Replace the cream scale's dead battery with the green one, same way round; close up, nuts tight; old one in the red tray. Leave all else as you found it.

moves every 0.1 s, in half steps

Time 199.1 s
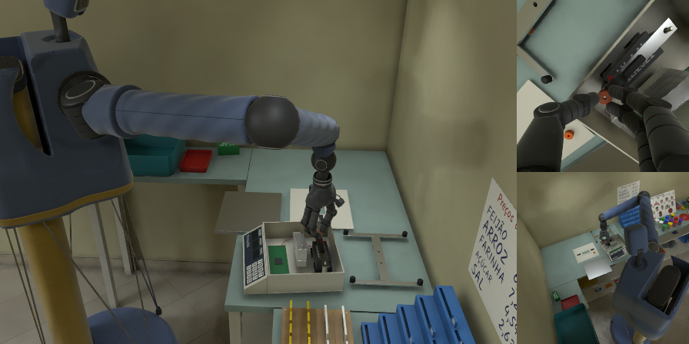C530 R550744575500600500430500428011t500483676i515517677m485516678e507608489

R496500500498400499500e502488505
R496500500500400500500
R496500500500400500500e503488508
R496500498500400500500
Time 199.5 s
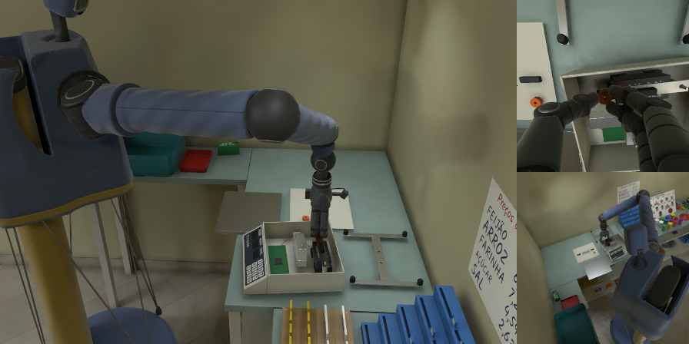C530 R550744575500600500496500400011t500483676i515517677m485516678e507605491

R496500498499400497500e502484510
R496500498499400497500
R496500498498408499500
R498500499500442500500
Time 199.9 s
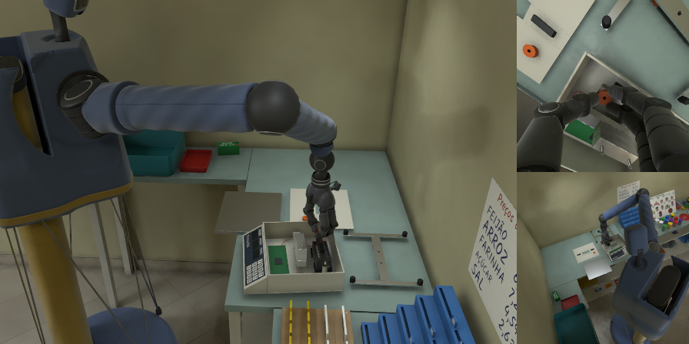C530 R549744575500600500559500419012t500482676i515517677m485516678e507601492

R498500499500478500500
R498500499500496500500t500503500i500499501m500499499
hold
Rt500502499i500499500
R498500499500502500500t500501499i500500499
